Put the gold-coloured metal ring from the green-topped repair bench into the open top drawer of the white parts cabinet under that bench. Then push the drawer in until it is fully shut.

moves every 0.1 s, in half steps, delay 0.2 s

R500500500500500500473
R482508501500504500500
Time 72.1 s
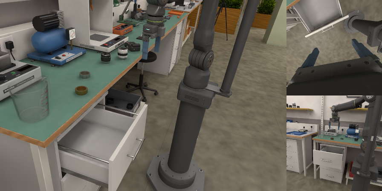C530 R514577473500600500545500589110

R456520500500510500500
R429532501500514500500
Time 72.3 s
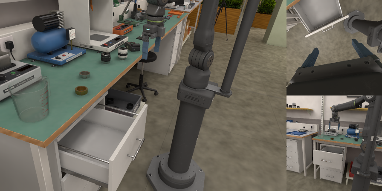C530 R513578473500600500546500589110

R414538501500516500500
R405540501500520500500
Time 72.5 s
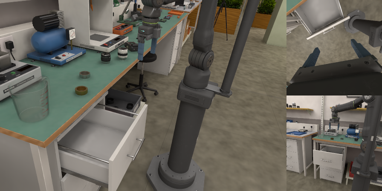C530 R506581473500600500550500587083

R403540500499520502500
R403542500499520502500
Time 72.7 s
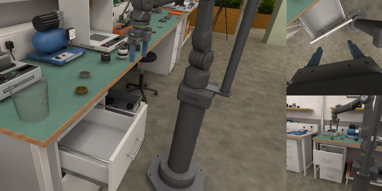C530 R498584473501600500554500584083

R405542501500520500500
R403542500500518500500
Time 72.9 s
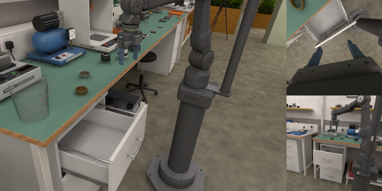C530 R486590473500600500562500578083

R403542500501518503500
R405542501501520503500
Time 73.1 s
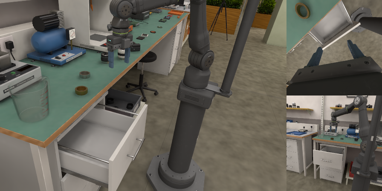C530 R478593473501600500566500575083

R403542500499520502500
R405544501500520500500
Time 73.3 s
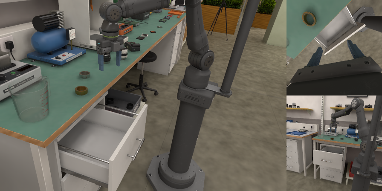C530 R465598473500600500572500569083

R408544500500518500500
R410552501499518502500
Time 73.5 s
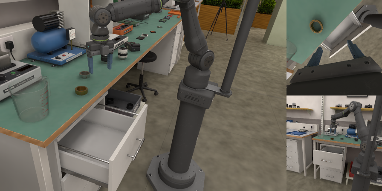C530 R458602473500600500576500565083

R419560501499516502500
R441560500499512502500
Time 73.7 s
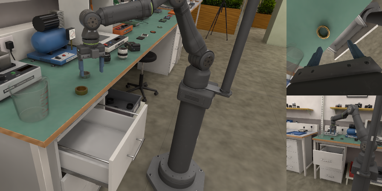C530 R448607473501600500580499560083

R467554500499506502500
R487536501
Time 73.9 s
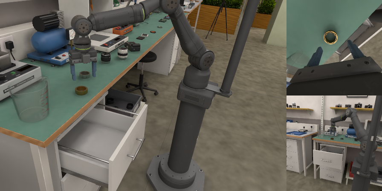C530 R439615473501600500584500554083

R496518500500502500500
hold
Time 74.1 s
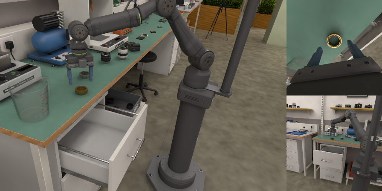C530 R437620473500600500585500553083

hold
R500504500
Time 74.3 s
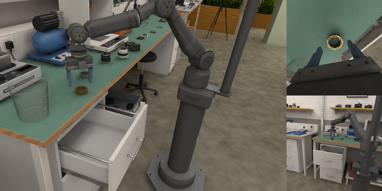C530 R437620473500600500585500553083

R501524498
R503544499
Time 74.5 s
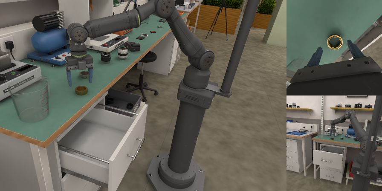C530 R437620473500600500585500553083

R503550499
R501542498
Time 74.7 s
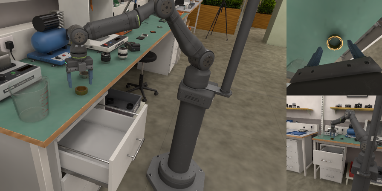C530 R437624473500600500585500553083

R501522498
R500506500
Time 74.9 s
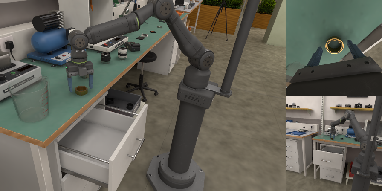C530 R437628473500600500585500553083

hold
R500500500500500500460
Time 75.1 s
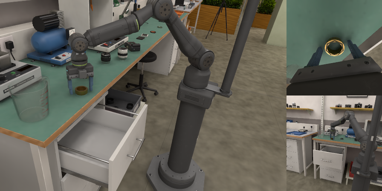C530 R437630473500600500585500553083

R500500500500500500460
R500500500500500500460
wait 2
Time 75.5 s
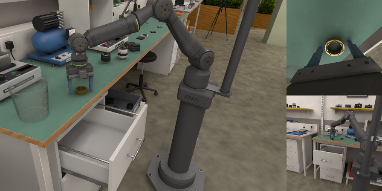C530 R437630473500600500585500553083

R500500500500500500460
R500500500500500500490
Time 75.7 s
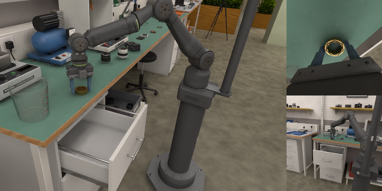C530 R437630473500600500585500553057

R500500500500500500490
R500496500500500500490
R500480500
R500460500
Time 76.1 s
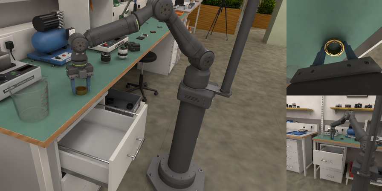C530 R437630473500600500585500553057

R500446500
R500446500
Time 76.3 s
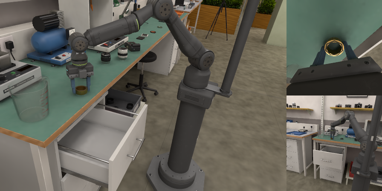C530 R437627473500600500585500553057

R500468500
hold
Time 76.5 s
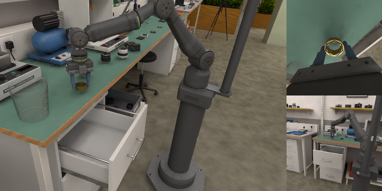C530 R437621473500600500585500553057

R500500500
hold
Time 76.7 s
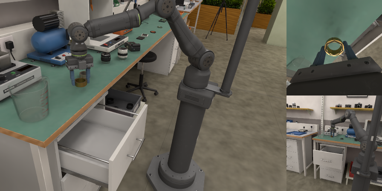C530 R437619473500600500585500553057

R505498498
R532500488
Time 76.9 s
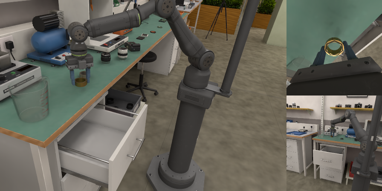C530 R437619473500600500585500553057

R564500479
R588502470
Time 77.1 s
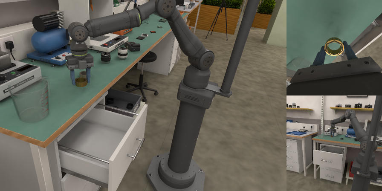C530 R440619472500600500585500553057

R601508466
R603524465
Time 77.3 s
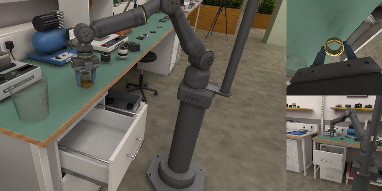C530 R446619470500600500585500553057

R598542467
R583564472
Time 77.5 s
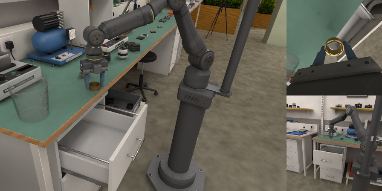C530 R457620466500600500585500553057

R570580477
R549598485
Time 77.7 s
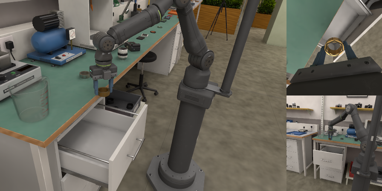C530 R469627462500600500585500553057

R531606490500500500500
R513610495
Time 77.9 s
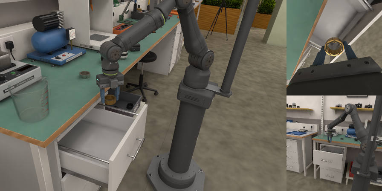C530 R474635460500600500585500553057

R503612497
R499614502
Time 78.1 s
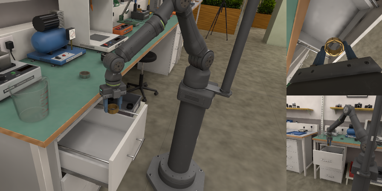C530 R477649460500600500585500553057

R497614501
R495614502
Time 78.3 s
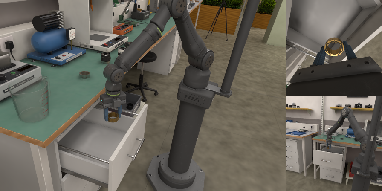C530 R477661460500600500585500553057

R492612503
R489612504
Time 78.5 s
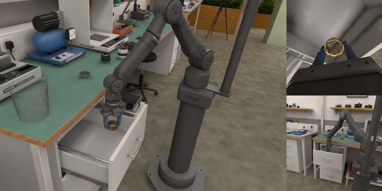C530 R476674460500600500585500553057

R489614504
R488610503
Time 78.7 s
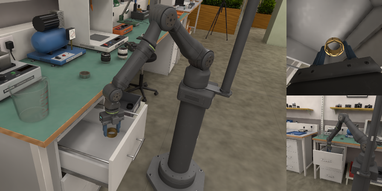C530 R475686460500600500585500553057

R488602503
R489584504
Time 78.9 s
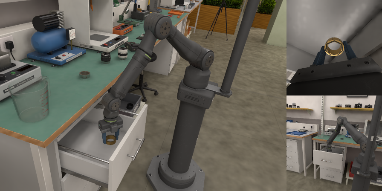C530 R474698460500600500585500553057

R494564504
R497542501
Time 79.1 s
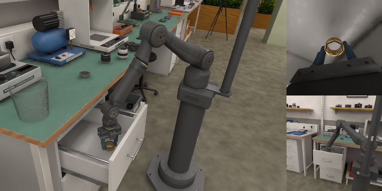C530 R473708461500600500585500553057

R500526500500500500526
R500514500
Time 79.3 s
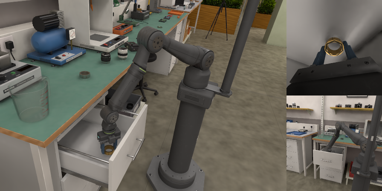C530 R472712461500600500585500553057

hold
hold
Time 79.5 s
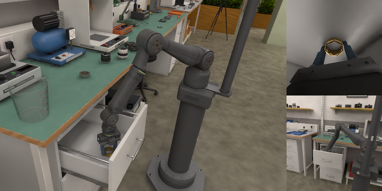C530 R472714461500600500585500553057

hold
hold
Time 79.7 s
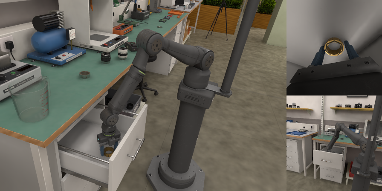C530 R472714461500600500585500553083

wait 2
R503468499
R508434497
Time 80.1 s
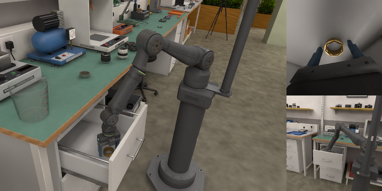C530 R472714461500600500585500553083

R509404495
R511392496500500500460
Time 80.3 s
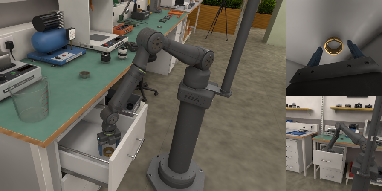C530 R473708461500600500585500553083

R512388497501496503460
R515390496503490503460
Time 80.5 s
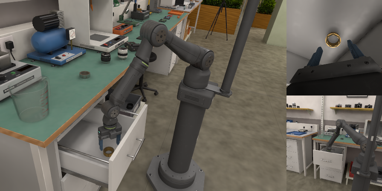C530 R474699460500600500585500553083

R516386494504484506500
R518390495504478506460
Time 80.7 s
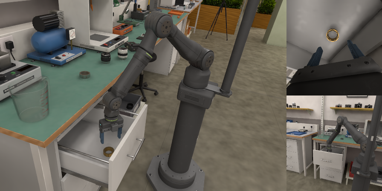C530 R476684460498600500583502556075

R527394493505476509460
R539400487508474512460
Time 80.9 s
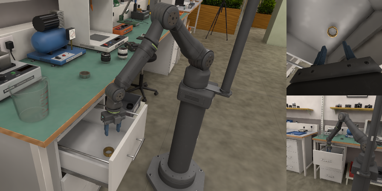C530 R477672459495600501579503562043

R559416481510472518469
R577434475512470521500
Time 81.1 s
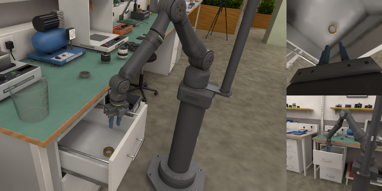C530 R481662458491600503572505569009

R592462471514472522500
R597488469514476522500
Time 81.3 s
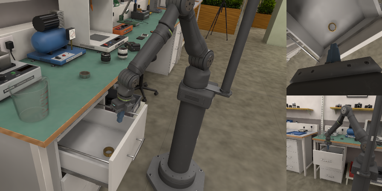C530 R489654456482598505564507577000

R595512470514478522500
R588530474516476523500
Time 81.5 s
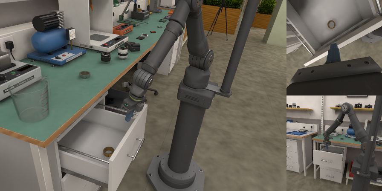C530 R497652453476597508558508581000

R565556481517478521500
R540576489517480521500
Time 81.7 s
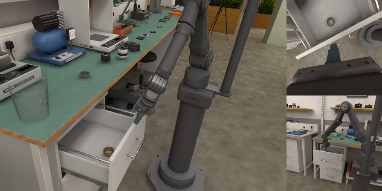C530 R509655450465593511548507588000

R513588499516484518500
R493582506513486515500
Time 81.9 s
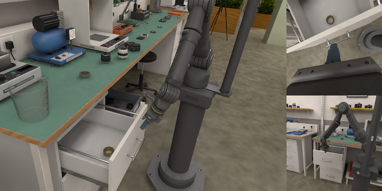C530 R514663449457589514540505591000

R468562512511488514500
R452538518509492513500
